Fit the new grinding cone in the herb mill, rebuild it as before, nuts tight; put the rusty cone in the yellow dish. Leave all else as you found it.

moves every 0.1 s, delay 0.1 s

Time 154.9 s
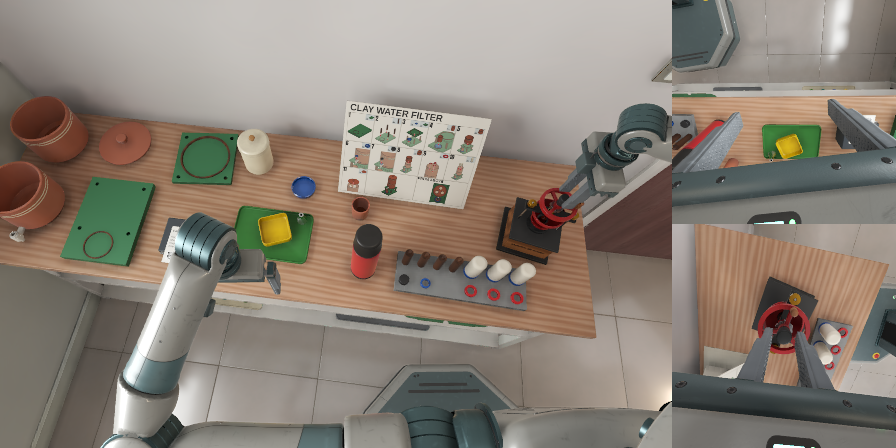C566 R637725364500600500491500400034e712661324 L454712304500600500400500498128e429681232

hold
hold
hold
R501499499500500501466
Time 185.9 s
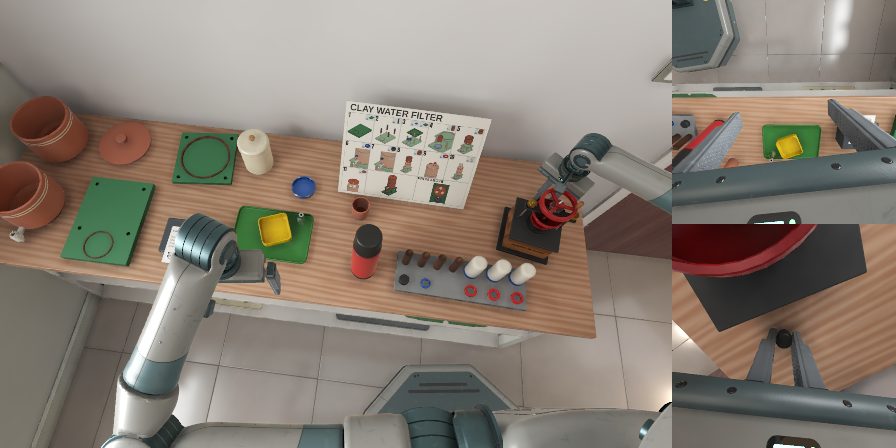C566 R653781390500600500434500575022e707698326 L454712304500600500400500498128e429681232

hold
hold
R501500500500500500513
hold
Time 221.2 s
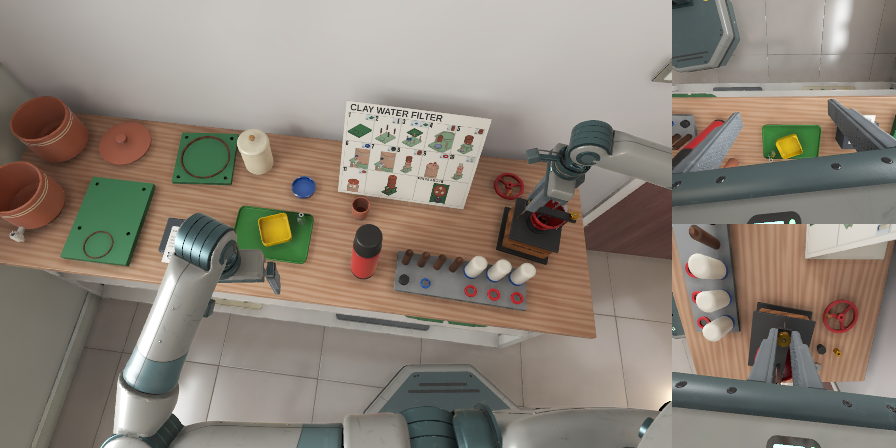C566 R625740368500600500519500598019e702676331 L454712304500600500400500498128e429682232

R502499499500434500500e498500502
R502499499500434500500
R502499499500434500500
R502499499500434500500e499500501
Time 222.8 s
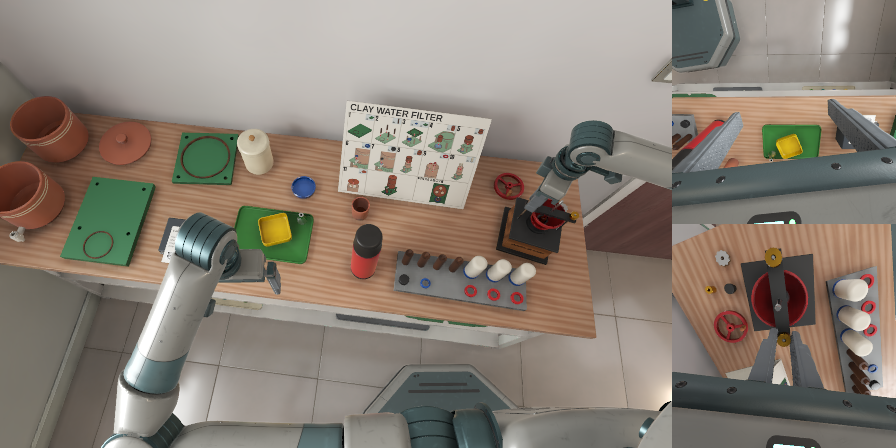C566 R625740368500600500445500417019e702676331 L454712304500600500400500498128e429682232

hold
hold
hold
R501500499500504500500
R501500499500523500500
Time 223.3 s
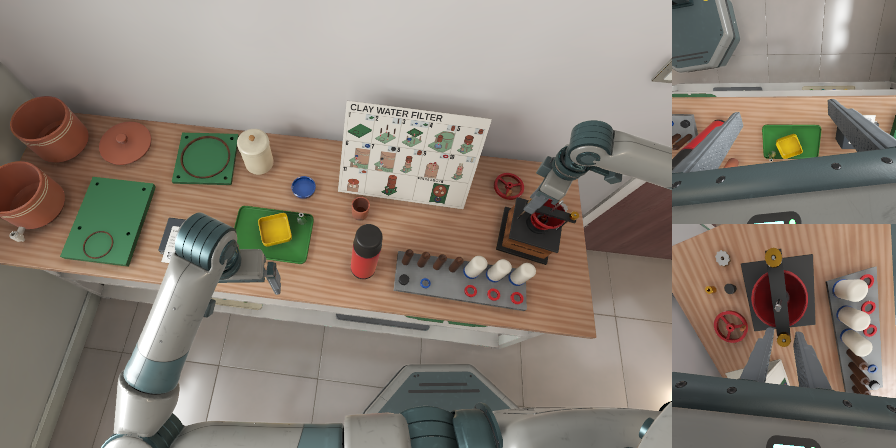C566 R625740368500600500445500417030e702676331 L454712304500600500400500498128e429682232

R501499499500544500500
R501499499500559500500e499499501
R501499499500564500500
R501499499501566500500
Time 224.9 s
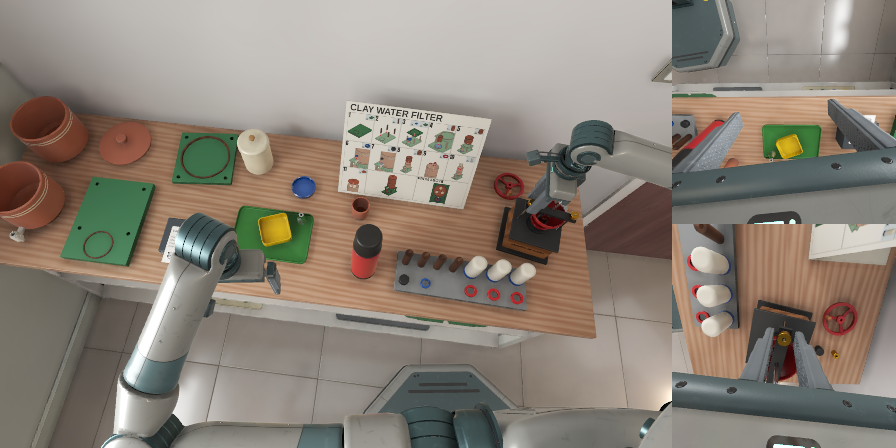C566 R625740368500600500542500591030e702675331 L454712304500600500400500498128e429682232

R501499499500566500500e498499502
R501499499500567500500
R500499499500567500500
R500500499500566500500e498500502
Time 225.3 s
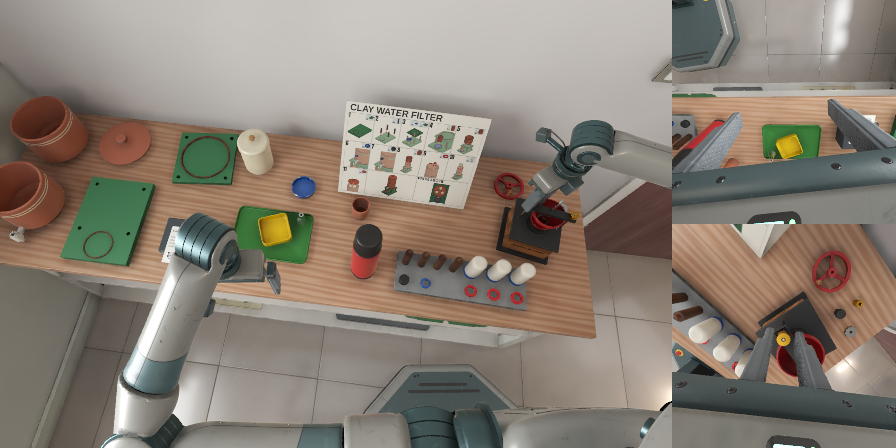C566 R625740368500600500592500540030e702675331 L454712304500600500400500498128e429681232

R501499499500566500500
R501499499500566500500
R501499499500566500500e499499501
R501500499500566500500
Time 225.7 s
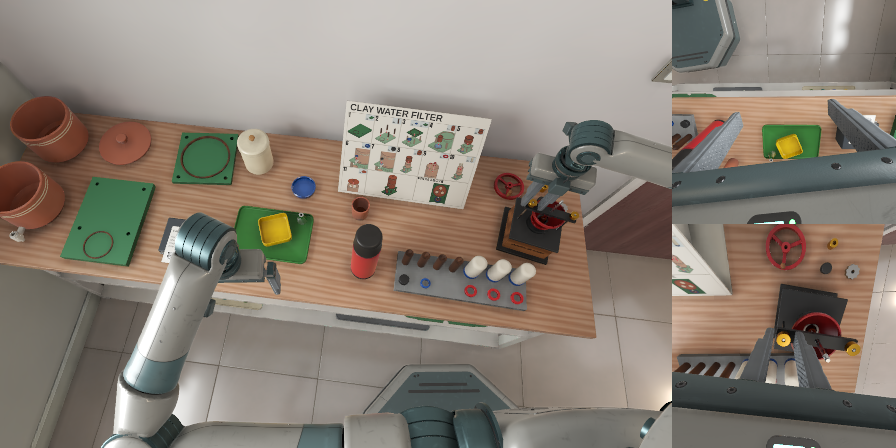C566 R625740368500600500592500460030e702675331 L454712304500600500400500498128e429681232

R501499499500566500500
R501499499500566500500e499500501
R501499499501562500500
R501499500501543500500
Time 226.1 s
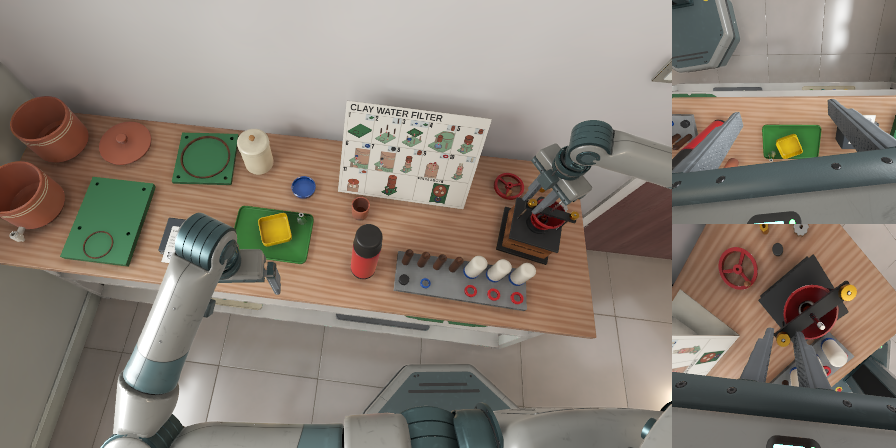C566 R625740368500600500524500403030e702675331 L454712304500600500400500498128e429681231

R501499499500522500500
hold
hold
hold
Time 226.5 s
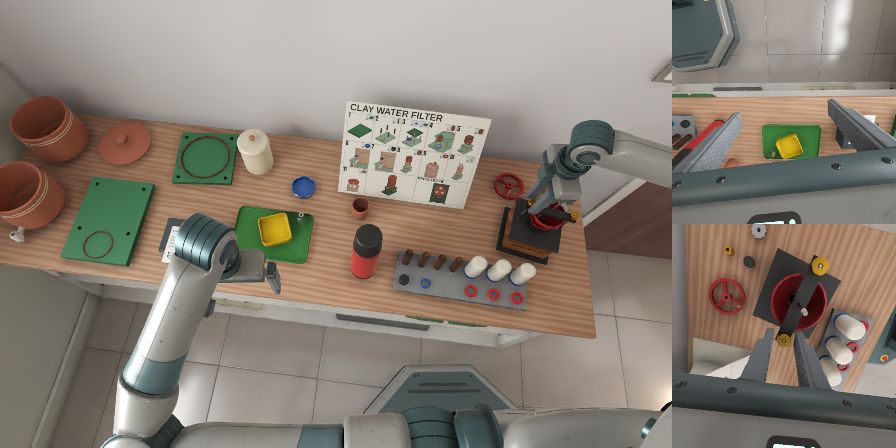C566 R625740368500600500495500400030e702675331 L454712304500600500400500498128e429681231

R500500499500499500470
hold
hold
R501499499
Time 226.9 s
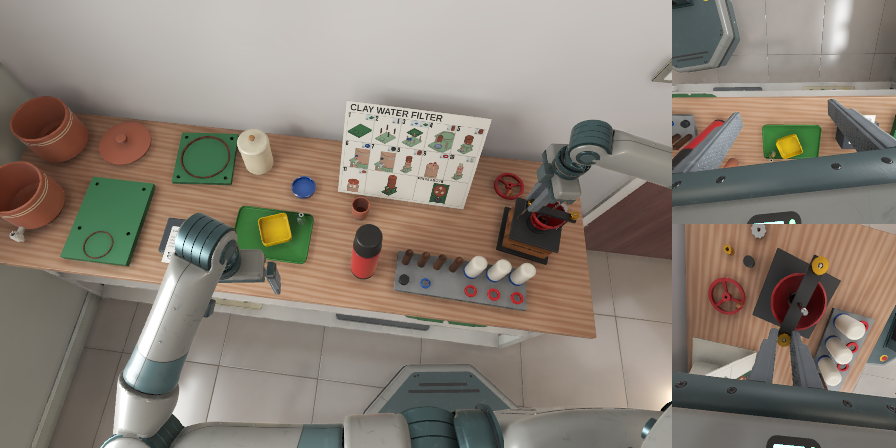C566 R625740368500600500496500400019e702675331 L454712304500600500400500498128e429681231

R501499499500497500500
R501499499500478500500
R501499499500456500500e500500501
R501499499500440500500
R501499499500435500500
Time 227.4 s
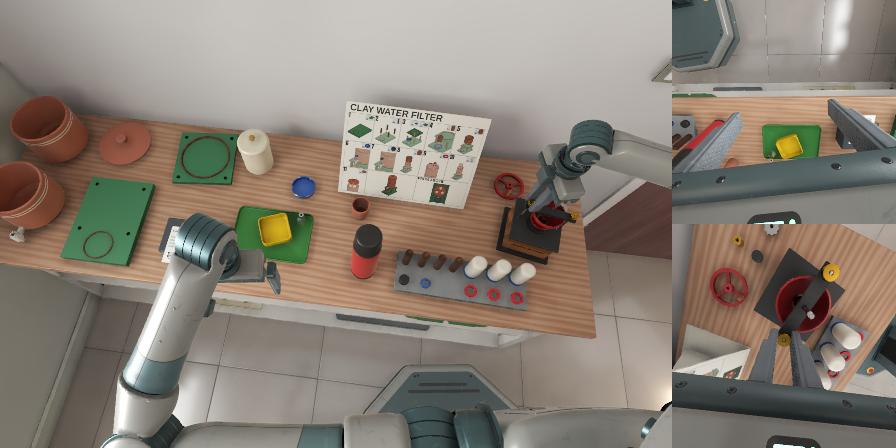C566 R625740368500600500529500404019e702675331 L454712304500600500400500498128e429681231

R501499499500434501500e499500500 Le500498502
R501499499500434501500
R501499499500434500500
R501499499500434500500
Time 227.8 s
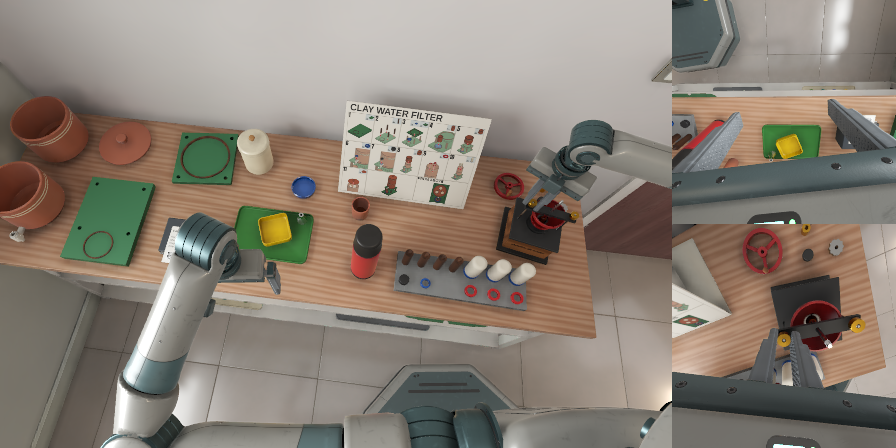C566 R625740368500600500585500447019e702675331 L454712304500600500400500498128e429681232

R501499499500434500500e499500501
R501499499500434500500
R501498499500434500500
R501498499500434500500
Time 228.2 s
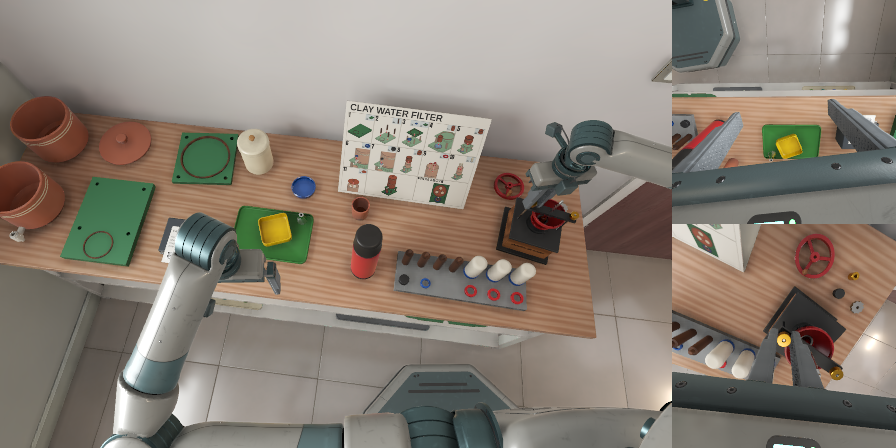C566 R625740368500600500594500535019e702675331 L454712304500600500400500498128e429681232

R501498499500434500500e499500501
R502498499500434500500
R502498499500434500500
R502498499500434500500e499499501
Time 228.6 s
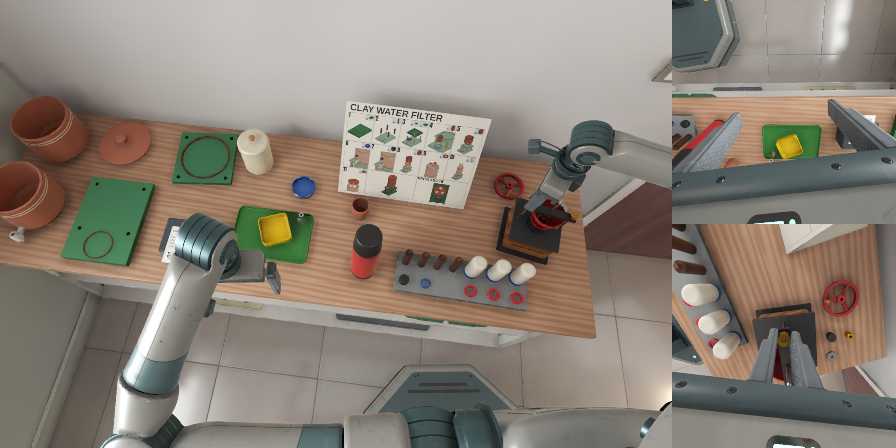C566 R625740368500600500547500588019e702675331 L454712304500600500400500498128e429681232

R502498499500434500500
R502498499500434500500
R502498499500434500500
R502498499500434499500e498499502
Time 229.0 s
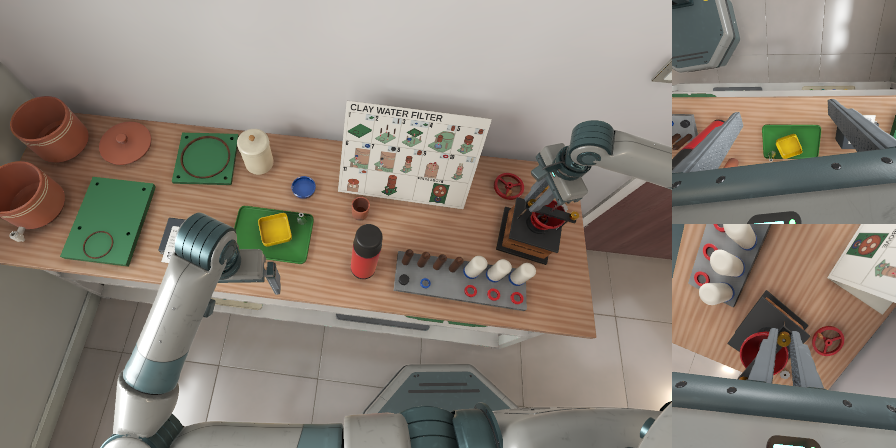C566 R625740368500600500468500595019e702675331 L454712304500600500400500498128e429681232

R502498499500434499500
R502498499500434500500
R502498499500434500500
R502498499500434500500e498498502
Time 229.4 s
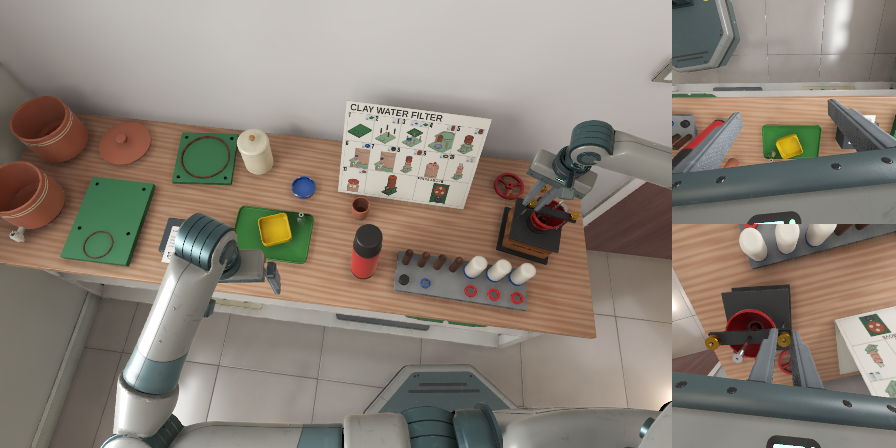C566 R625740368500600500409500541019e702676331 L454712304500600500400500498128e429681232

R502498499500434499500
R501497499500434500500
R501497499500434500500
R501497499500437500500e498500502
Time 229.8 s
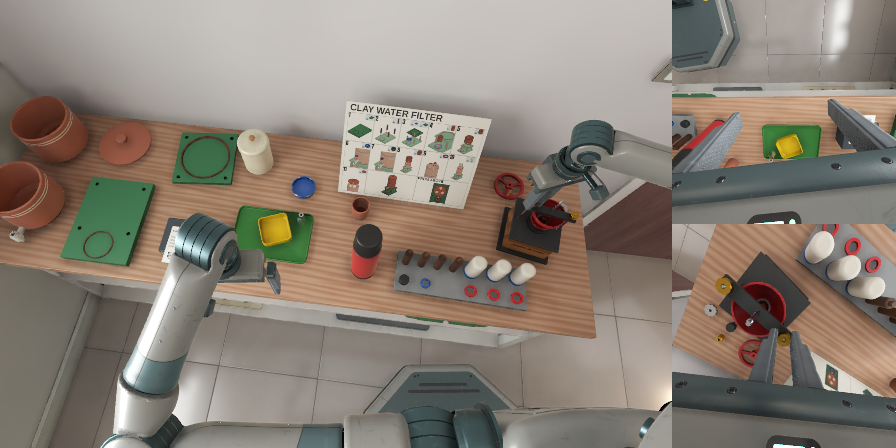C566 R625740368500600500412500452019e702676331 L454712304500600500400500498128e429681232

R501497499500456500500
hold
hold
hold
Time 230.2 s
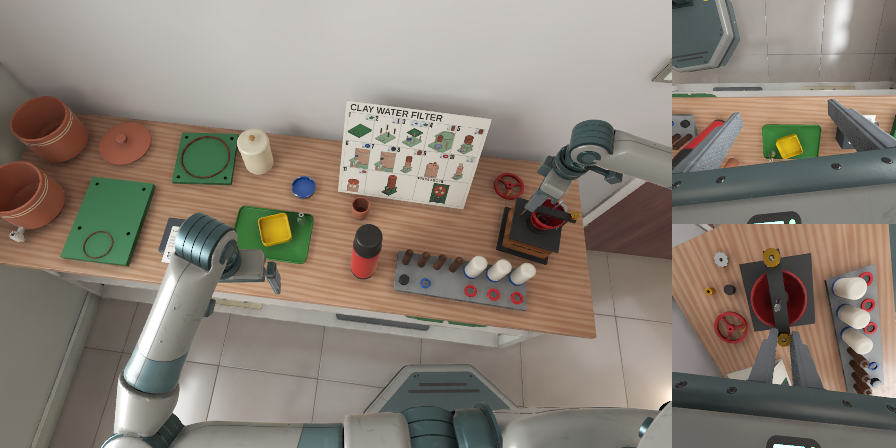C566 R625740368500600500444500417019e702676331 L454712304500600500400500498128e429682232

hold
R501498499500500500511
R501499499500503500500
R501500499500522500500
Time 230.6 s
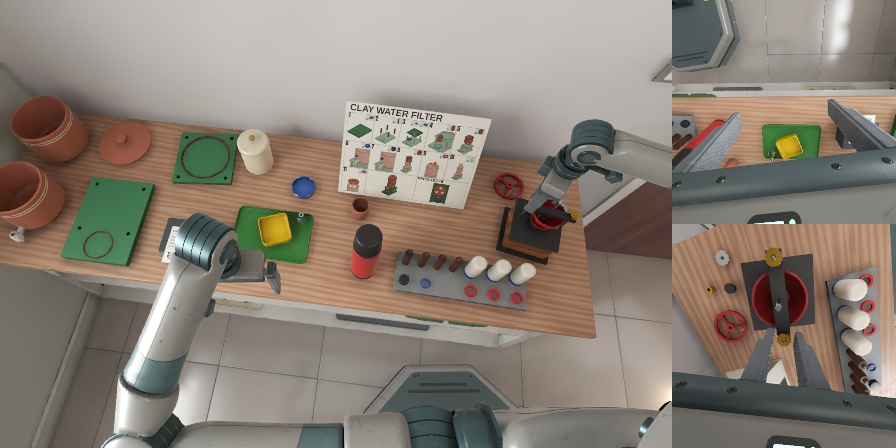C566 R625739368500600500445500417030e702676331 L454712304500600500400500498128e429682232

R501501499500544500500e498500502
R501501499500560500500
R501500499500565500500
R501499499500566500500e499500501
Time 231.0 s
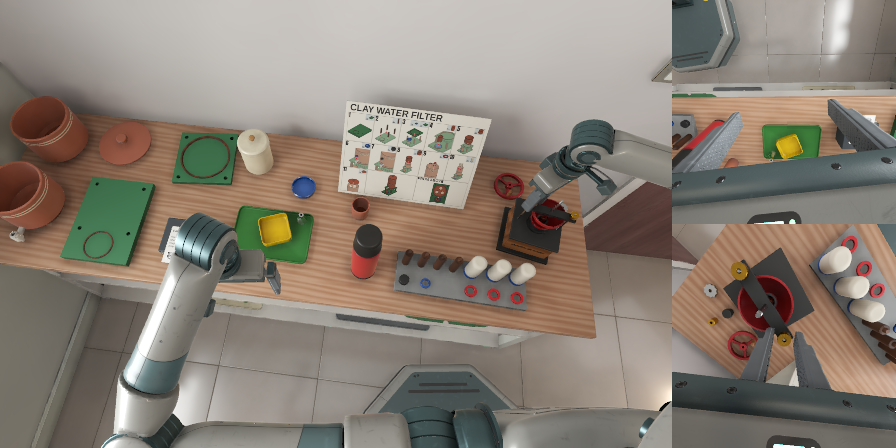C566 R625740368500600500410500457030e702676331 L454712304500600500400500498128e429682232

R501499499500566500500
R501499499500566500500
R501499499500566500500e498500502
R501499499500566499500
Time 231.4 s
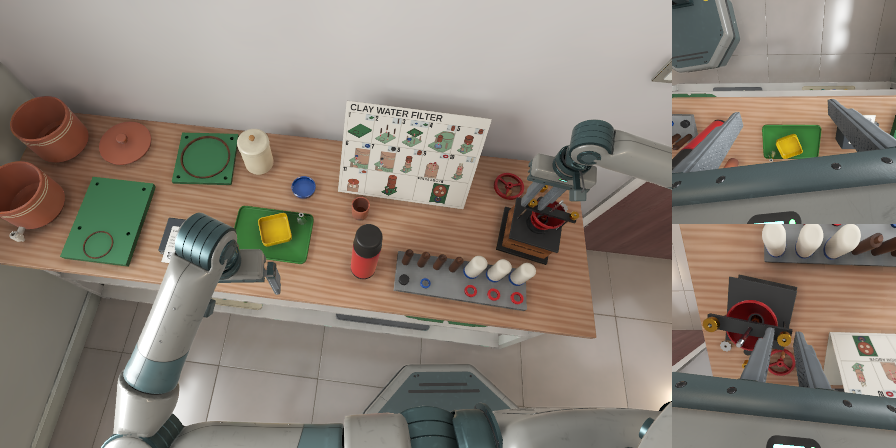C566 R625740368500600500407500536030e702676331 L454712304500600500400500498128e429682232

R501499499500566499500
R501499499500566500500e498500502
R501499499501566500500
R501499499501566500500
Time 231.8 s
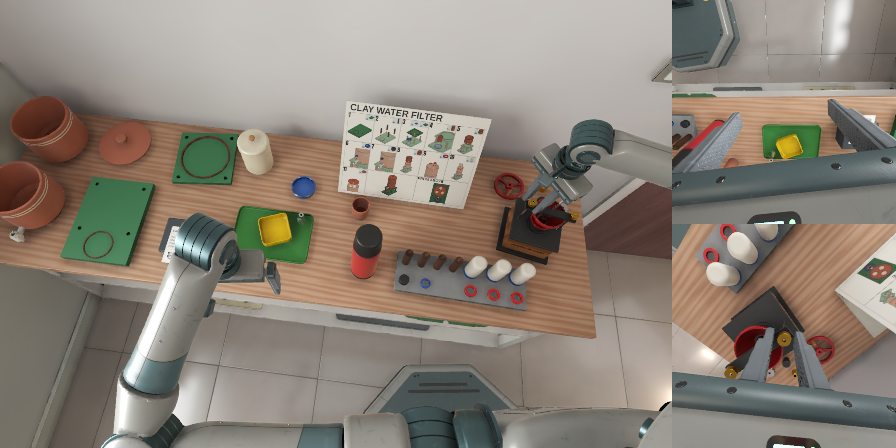C566 R625740368500600500463500593030e702676331 L454712304500600500400500498128e429682232

R501500499500566500500e498500502
R501500499500566500500
R501499499500566500500
R500499499500566500500e498499502
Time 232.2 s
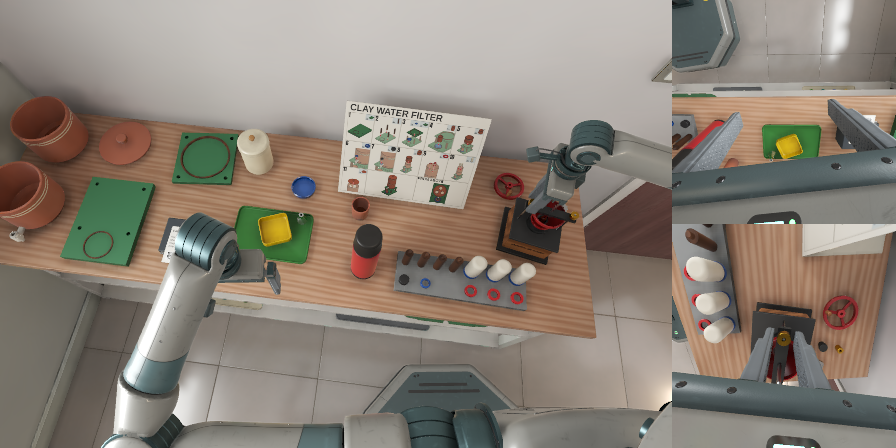C566 R625740368500600500551500586030e702676331 L454712304500600500400500498128e429681232

R500499499500566500500
R501499499500566500500
R501499499500566500500e500500501
R501499499500566500500
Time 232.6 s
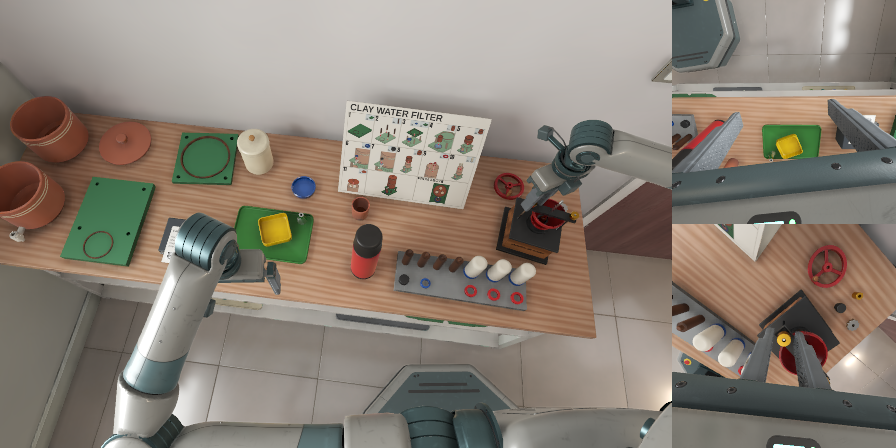C566 R625740368500600500598500521030e702675331 L454712304500600500400500498128e429681232

R501499499501566500500
R501499499501566500500e499499500 Le500498502
R501499499500566500500
R501499499500567501500
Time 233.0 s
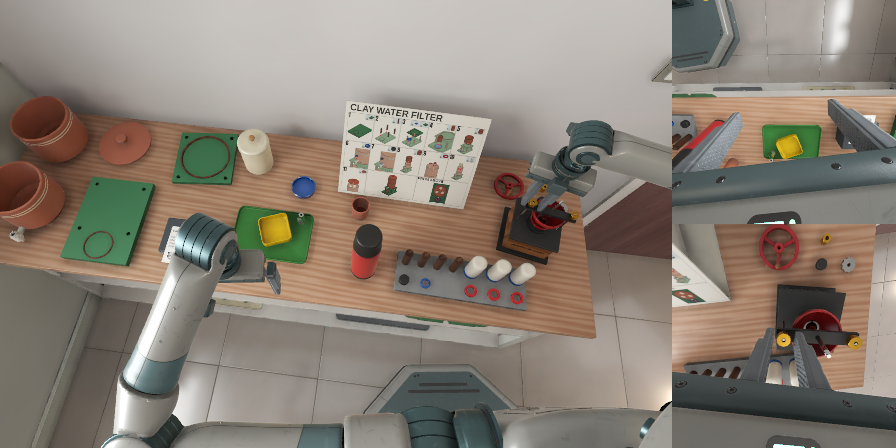C566 R625740368501600500582500443030e702675331 L454712304500600500400500498128e429681232

R501499499500566501500e499500500
R501500499501566500500
R501499499500562500500
R500499499500544500500
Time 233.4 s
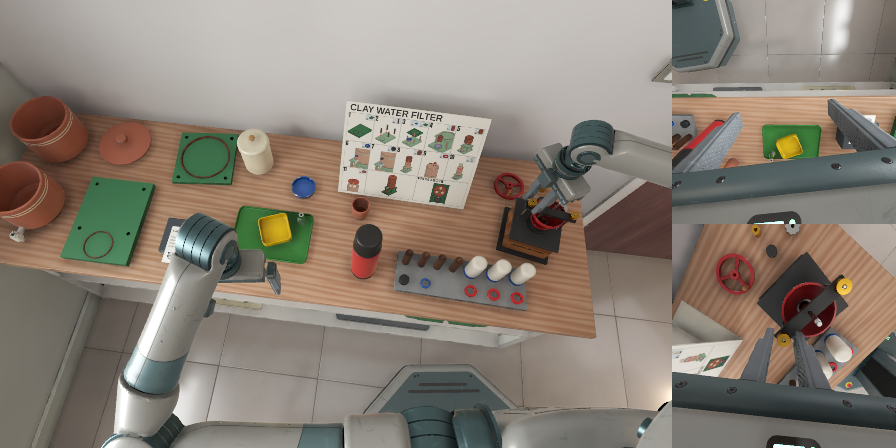C566 R625740368500600500515500401030e702675331 L454712304500600500400500498128e429682232

hold
hold
hold
hold
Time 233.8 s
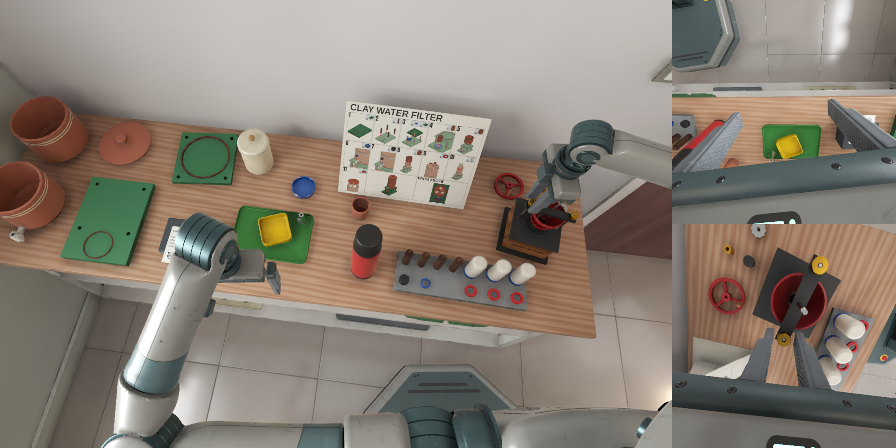C566 R625740368500600500496500400030e702675331 L454712304500600500400500498128e429682232

R501499499500500500470
hold
hold
hold
R501499499500488500500
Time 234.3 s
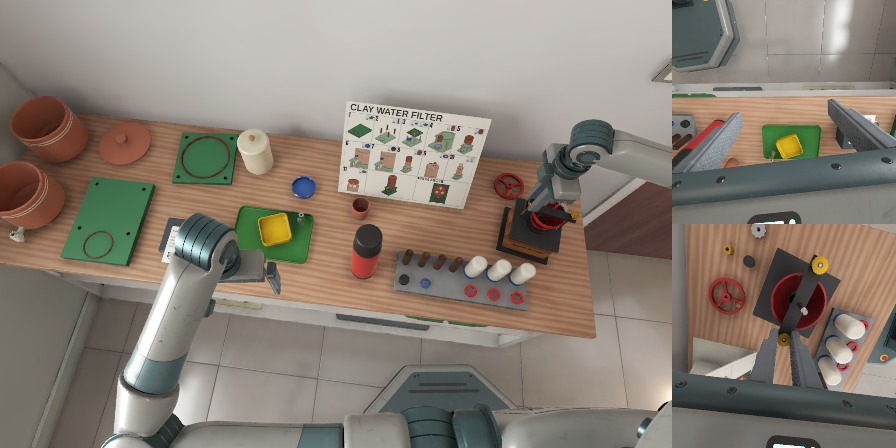C566 R625740368500600500496500400018e702675331 L454712304500600500400500498128e429682232

R501499499500468500500e500498500
R501499499500450500500
R501498499500442500500
R501498499500439500500
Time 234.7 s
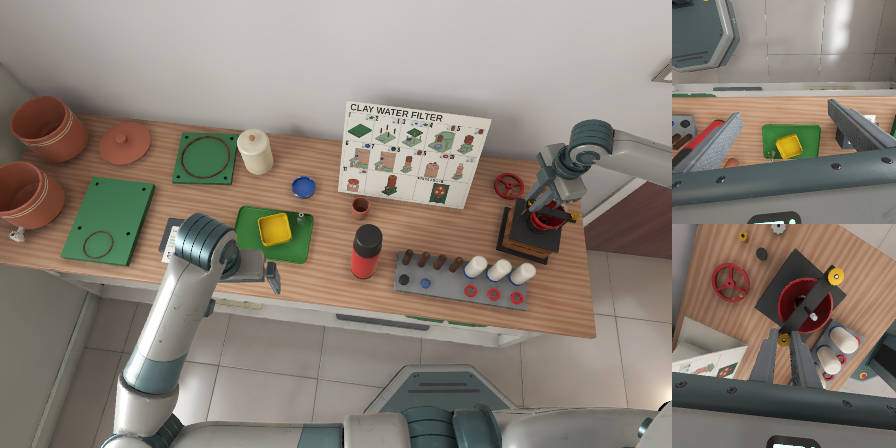C566 R625740368500600500527500404018e702675331 L454712304500600500400500498128e429681232

R501498499500439501500e500500500
R501498499500438501500
R501498499500438500500
R501497499500438500500
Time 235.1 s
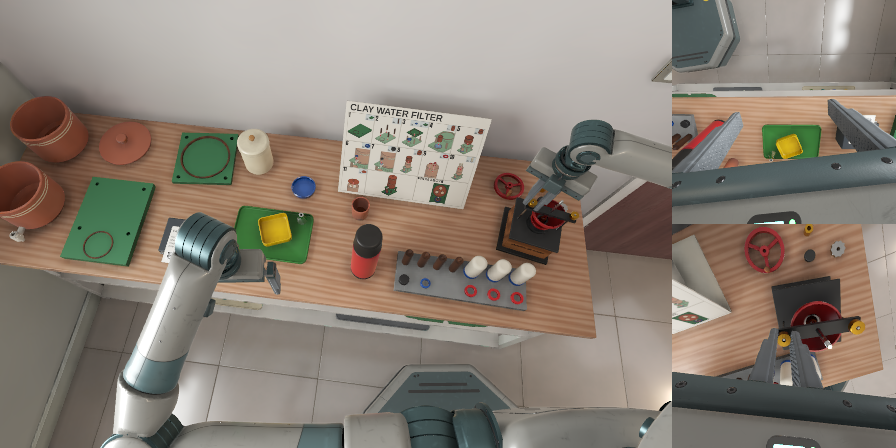C566 R625740368500600500586500449018e702675331 L454712304500600500400500498128e429681232

R501497499500439500500e499499501
R501497499500450500500
R501498499500470500500
hold
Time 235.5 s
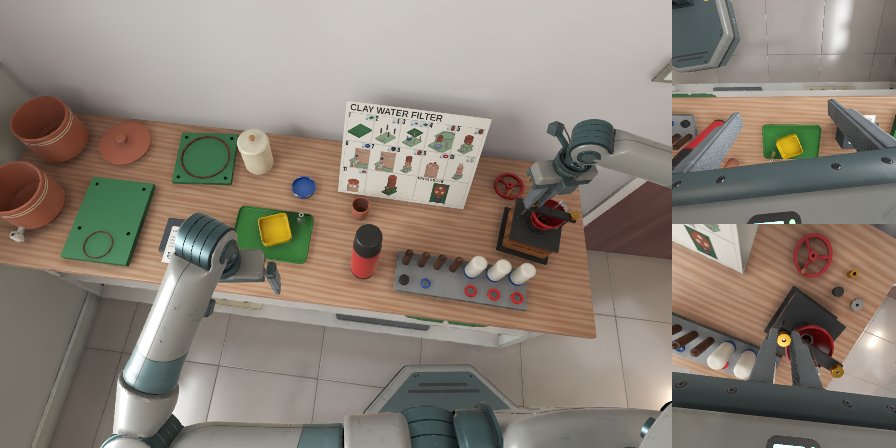C566 R625739368500600500597500525018e702675331 L454712304500600500400500498128e429681231

hold
hold
hold
R501494499
R501487499
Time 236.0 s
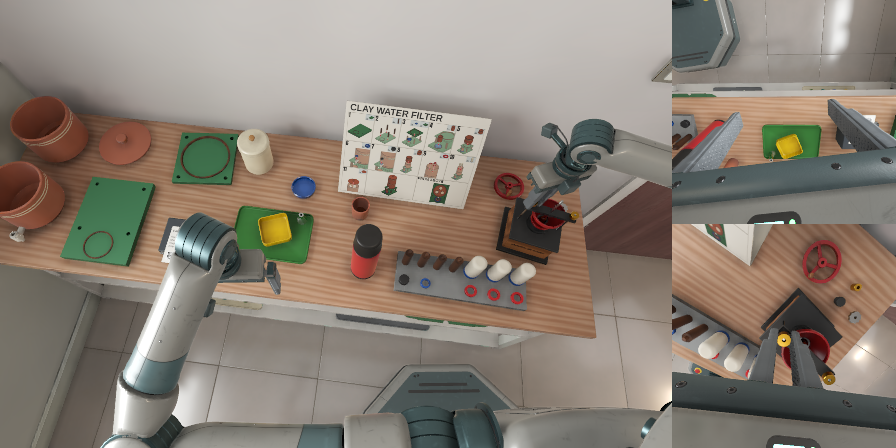C566 R625739368500600500595500530018e702675331 L454712304500600500400500498128e429681231

R501478499
R498473498500498500500
R480474499500488500500
R459478499500476500500
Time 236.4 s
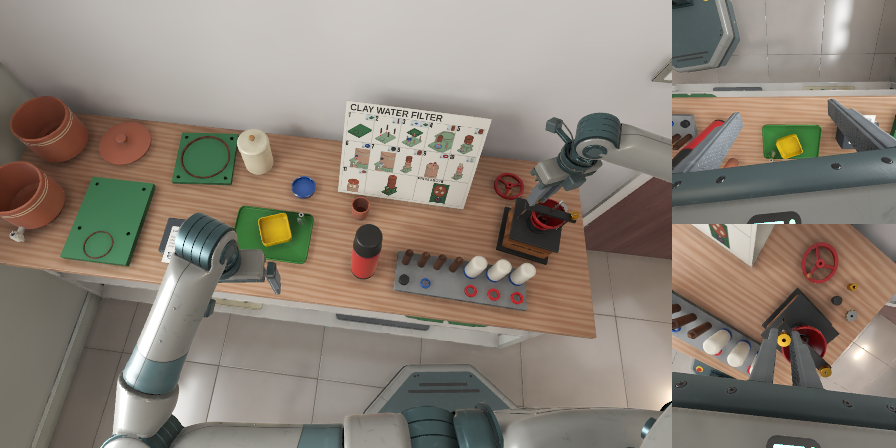C566 R625733368500600500595500530018e701672331 L454712304500600500400500498128e429681231

R437487499500466500500e443490521
R424495499500460500500
R419506499500457500500
R422518499501456501500
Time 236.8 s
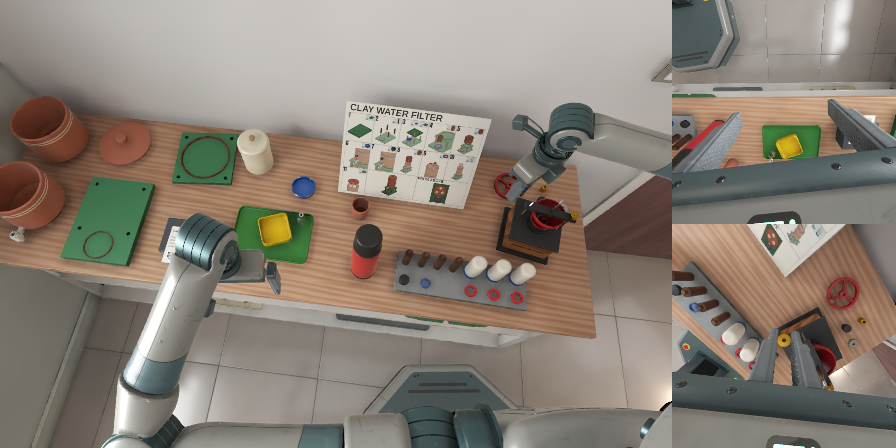C566 R602728368501600499574500567018e677668339 L453712304500600500400500498128e429681232

R434538499501456501500
R449556499501457501500e452532505
R468572499500462501500e469541501
R484579500501469501500e481544499
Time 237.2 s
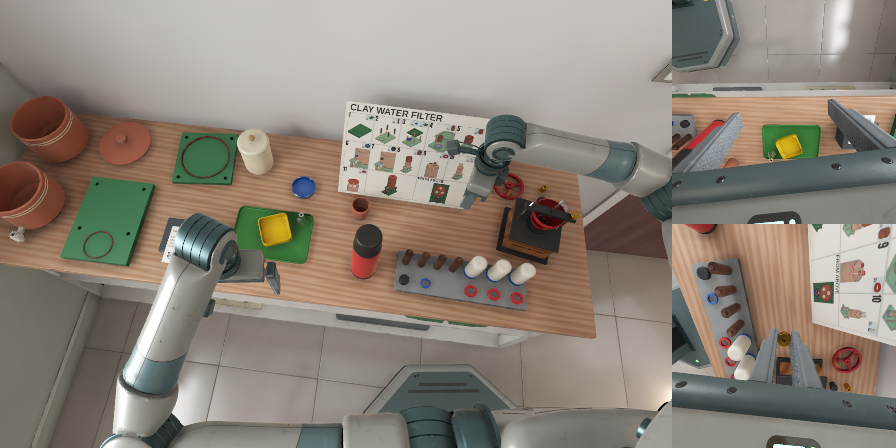C566 R579742367501600499528500596018e658678342 L454712304500600500400500498128e429681232

R495582499501481501500
R501579499
R502566499
R502549499
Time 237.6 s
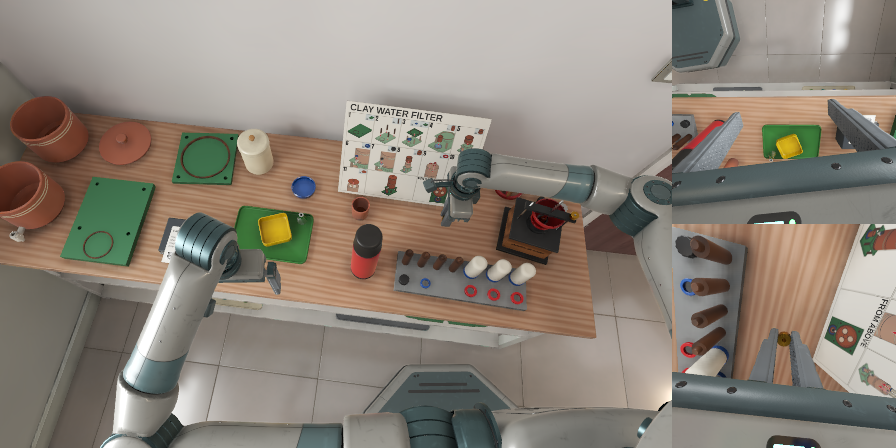C566 R576771367501600500506500600018e655695340 L454712304500600500400500498128e429681232

R502530499
R501517499
R501507499
R501503499
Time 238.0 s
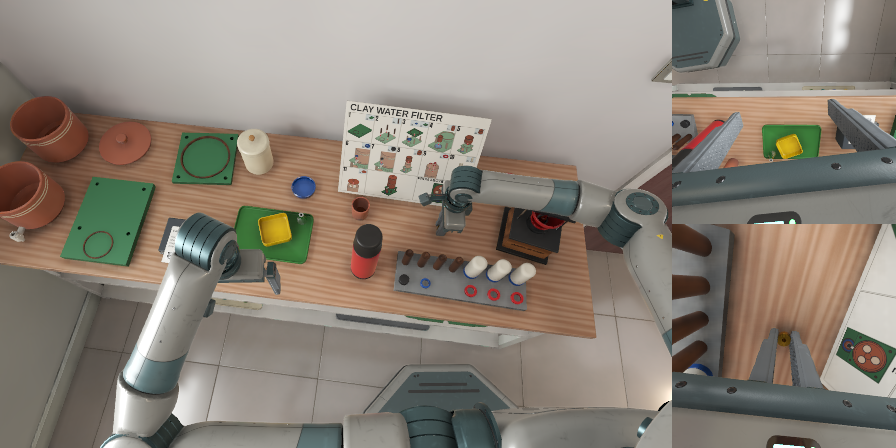C566 R576782367500600500506500600018e655700339 L454712304500600500400500498128e429681232

hold
hold
R501500499500500500513
hold
hold
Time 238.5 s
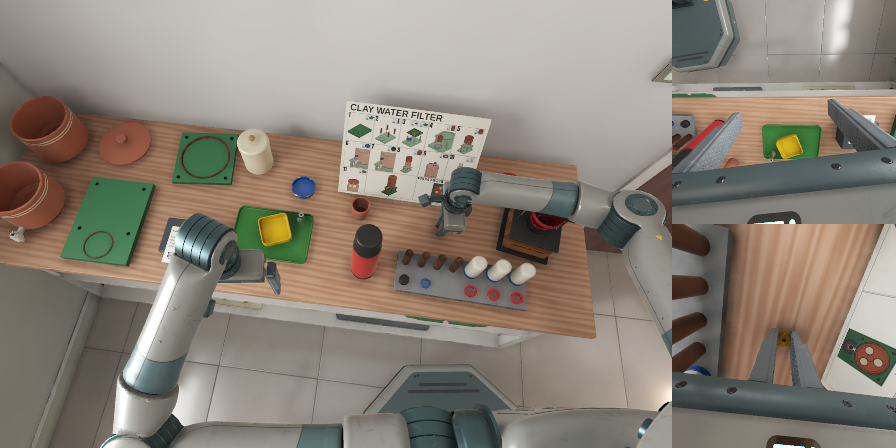C566 R576783367500600500506500600031e655700339 L454712304500600500400500498128e429681232

R501499500
R501494500
R501487500
R501472499e501482504
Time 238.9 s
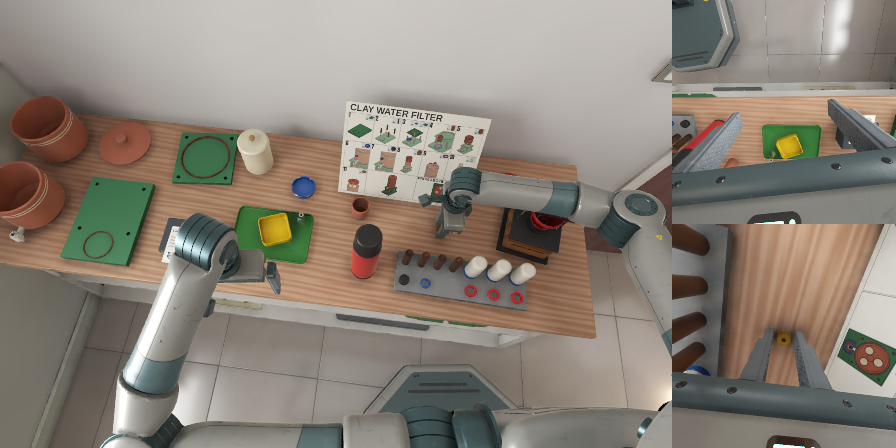C566 R576781368500600500506500600031e655699339 L454712304500600500400500498128e429681232

R501455499
R501438499500502500500
R500428499500505500500
R503424498500517500500e503458504
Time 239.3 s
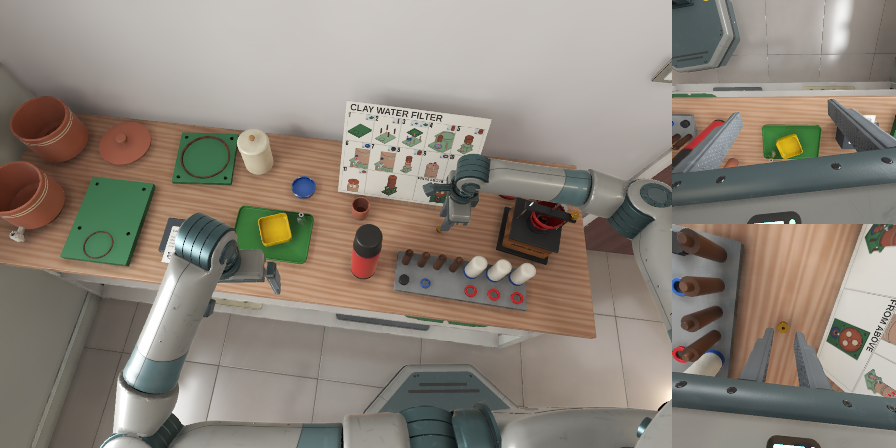C566 R576762368500600501509499600031e657688341 L454712304500600500400500498128e429681232

R506424498499535500500e504457503 Le500497501
R514427497499550500500e511458501 Le500498501
R524432496499557500500e518461499
R537440495500558500503
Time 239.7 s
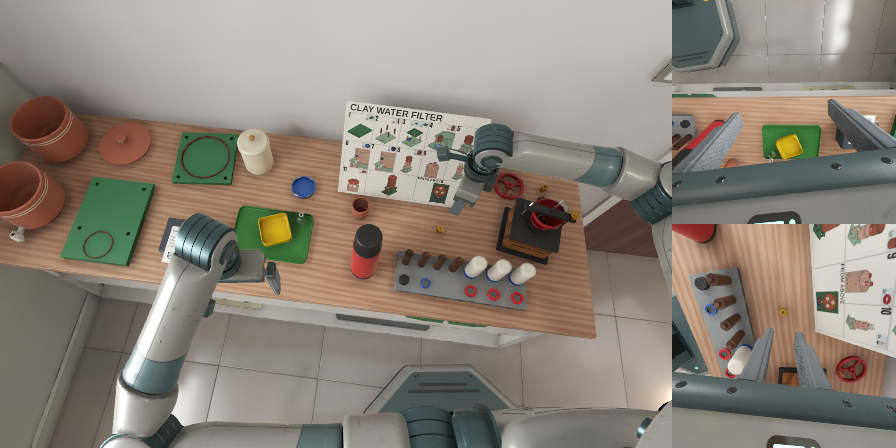C566 R579739367500600500550500587031e659676342 L454712304500600500400500498128e429681232

R551452494500559500500
R562468492500559500500
R569483491499559500500
R572493491499559500500e564494482
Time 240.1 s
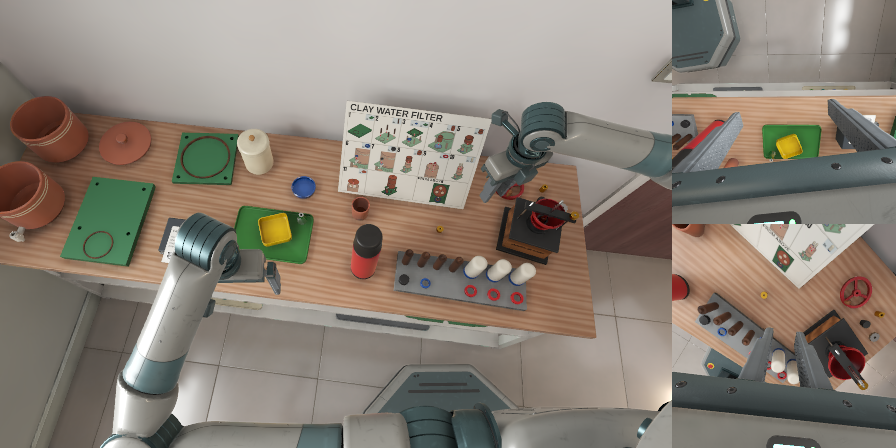C566 R600722365500600501597500523034e680665338 L454712304500600500400500498128e429681232

R574498490499559500500
R574499490499559500500
R574500490499559500500
R572500491499558500500
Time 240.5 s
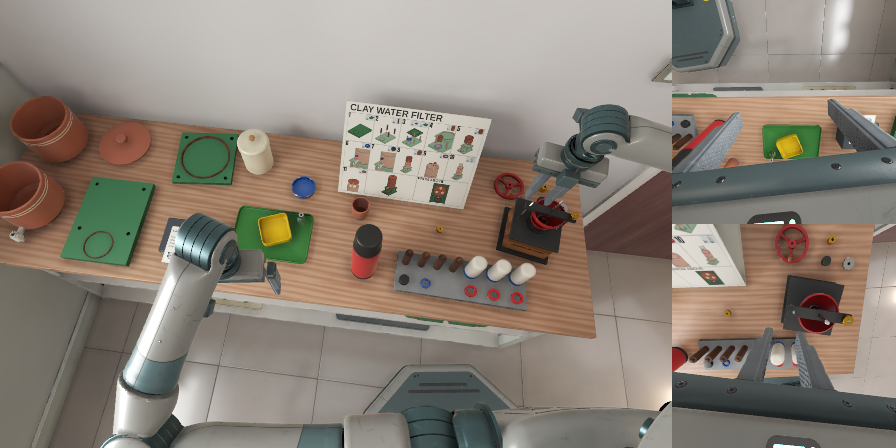C566 R626722362500600500587501452034e704665329 L454712304500600500400500498128e429681231

R569501491499556500500e554499466
R558503492500548499500
R541507494500536499500
R523508496500522499500
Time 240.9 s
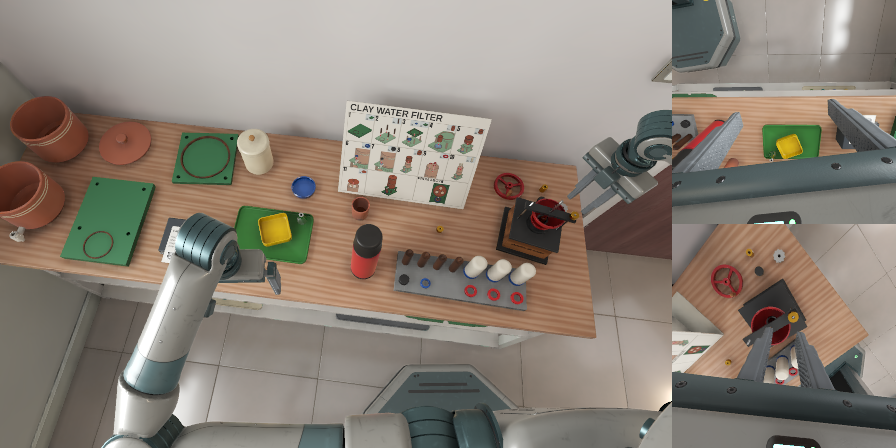C566 R646723360500600500548501412034e719664320 L454712304500600500400500498128e429681232

R511505498
R504501499500503500500
hold
hold
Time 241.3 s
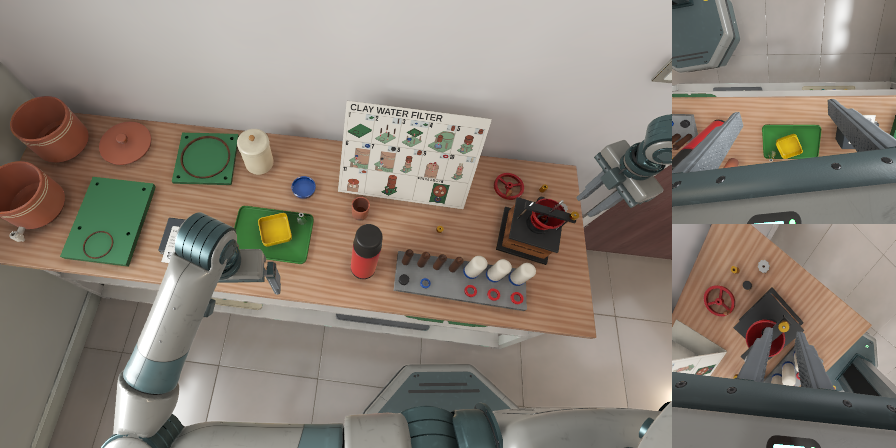C566 R650725360500600500535500406034e723666317 L454712304500600500400500498128e429681232

R501505499500507500497
R501512499500515500500
R500522499500526500500
R501527499500532500500
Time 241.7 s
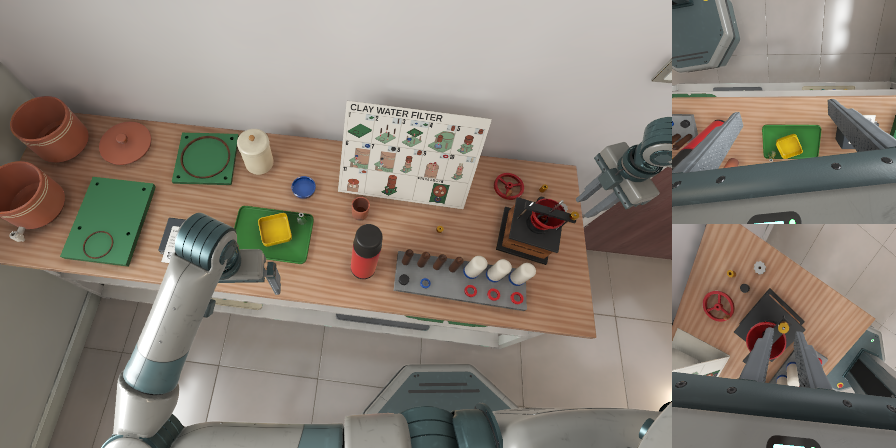C566 R650727360500600500525500403031e723666317 L454712304500600500400500498128e429681232

R501528499500530500500
R501525499500523500500
R500520499500513500500
R500515499
